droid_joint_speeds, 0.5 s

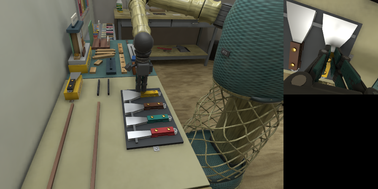R joints 101 34 69 120 91 73 -92, 604 -36 64, 1 0 -100, -7 -100 0, 11. Torso joints 663. Base. Camera 778 635 523, -21 -78 -59, -97 23 4

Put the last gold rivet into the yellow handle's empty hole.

[0.00, 0.00, -0.01, 0.01, -0.01, -0.01, 0.01, 0.94, 0.000, 0.000, 0.000, 0.000]
